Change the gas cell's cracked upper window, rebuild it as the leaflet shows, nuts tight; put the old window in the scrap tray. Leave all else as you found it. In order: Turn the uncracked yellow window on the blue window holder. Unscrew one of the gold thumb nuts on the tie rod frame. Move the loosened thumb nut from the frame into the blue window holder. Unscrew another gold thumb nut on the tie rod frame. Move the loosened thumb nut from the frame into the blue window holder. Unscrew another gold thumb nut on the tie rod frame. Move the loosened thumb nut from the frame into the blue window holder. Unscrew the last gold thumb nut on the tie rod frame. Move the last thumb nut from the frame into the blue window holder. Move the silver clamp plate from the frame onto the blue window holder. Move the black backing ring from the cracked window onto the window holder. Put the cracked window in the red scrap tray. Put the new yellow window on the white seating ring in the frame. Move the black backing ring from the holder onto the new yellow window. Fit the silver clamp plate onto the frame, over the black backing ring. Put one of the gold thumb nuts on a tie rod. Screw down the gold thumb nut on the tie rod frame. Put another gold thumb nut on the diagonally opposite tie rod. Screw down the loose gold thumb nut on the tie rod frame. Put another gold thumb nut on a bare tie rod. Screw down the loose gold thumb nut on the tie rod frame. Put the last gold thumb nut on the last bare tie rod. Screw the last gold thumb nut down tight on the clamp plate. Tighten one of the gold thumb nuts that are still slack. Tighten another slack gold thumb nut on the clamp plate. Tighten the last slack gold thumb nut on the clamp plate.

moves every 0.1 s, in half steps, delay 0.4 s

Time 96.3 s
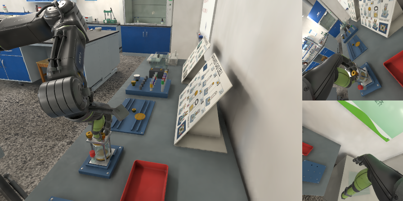C528 R428508259500600500591500458096t515488623i521606624m504606625r487607622l472604602e350493226 L466580349489599509499509400010t514466624i524441625m506441625r490458556l478458551e440509382

Lt501504500m500496500
Lt500502500
Lt501501500i500497500m500497500r500500503l500501504
Lt501501500r500501504l500501503
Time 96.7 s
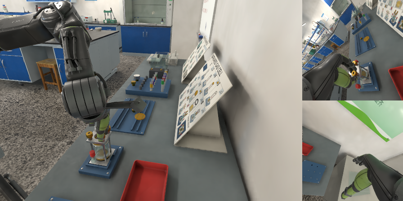C528 R428508259500600500591500458096t515488623i521606624m504606625r487607622l472604602e350493226 L466580349487599507515509402015t513469624i524439625m506439625r490458556l478458551e439508380

Lr500501507l501502505
L497498503l500500503
Lt500501501r500500504l500500503
L499498504r500500502l500500503
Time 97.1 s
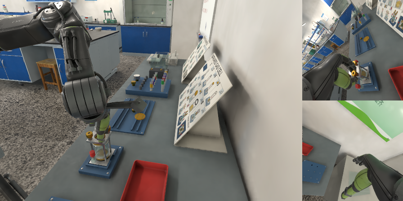C528 R428508259500600500591500458096t515488623i521606624m504606625r487607622l472604602e350493226 L466580349487599507515509401022t514472624i524435625m506435625r490458557l478459551e439508380

Lr500500502l500500502
Ll501500501
L497498500500506500500l501500501
L497496500500528500500
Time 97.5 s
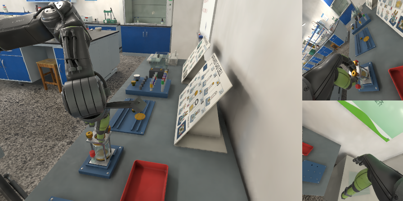C528 R428508259500600500591500458096t515488623i521606624m504606625r487607622l472604602e350493226 L466580349487599507515509401024t515473624i524434625m506433625r490459564l478460557e439508381

L497492500498554499500l500501501
L494490500498580499500
L494490500500602500500e493460536
L496494502500610500500e491460547
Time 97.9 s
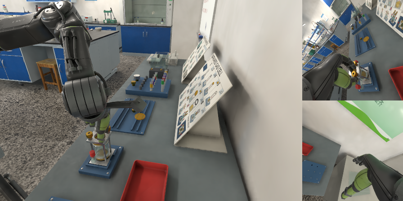C528 R428508259500600500591500458096t515488623i521606624m504606625r487607622l472604602e350493226 L466580349487599508510509401025t514473625i524434625m506433625r490459566l479460559e439507381

L493498502500610500500
L493500502499608502500e495500591
L496498502499608502500e496528615
L496498505498610499500e487546631
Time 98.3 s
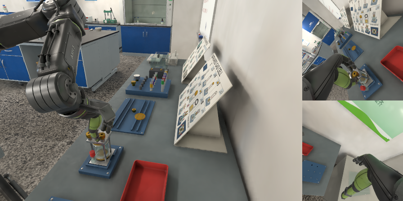C528 R428508259500600500591500458096t515488623i521606624m504606625r487607622l472604602e350493226 L466579349495599513447509415025t514473625i524434625m506433625r490460566l478461560e438499390

L498498506498610499500
L498498506497610500500
L496496505497604500500
L497498503498588499500
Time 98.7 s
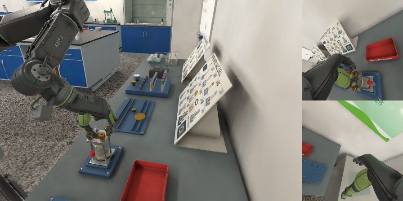C528 R428508259500600500591500458096t515488623i521606624m504606625r487607622l472604602e350493226 L466579350505599513402507482025t514473625i524434625m506433625r490460566l478461560e435503413

L500498503500574500500e469504548
L502498504499566502500
L503498503497558500500
L502498501497550500500
